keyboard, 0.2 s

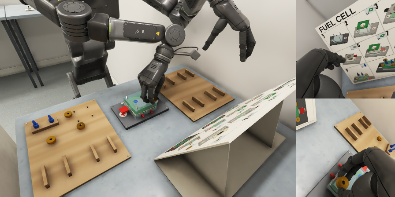R 30 386 466, 1 100 0, -66 1 -75, 16, tips 12 30 124, 25 60 125, 6 63 125, -10 43 56, -22 42 51. L 242 211 489, -1 100 0, -80 0 59, 96, tips 15 12 123, 21 -106 124, 4 -106 125, -13 -107 122, -28 -105 102. Base. Camera 446, 2 64 77, 100 -3 0

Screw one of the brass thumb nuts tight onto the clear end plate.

R> q4 x14 thumb -6 -13 4 index 2 6 2 middle 1 7 3
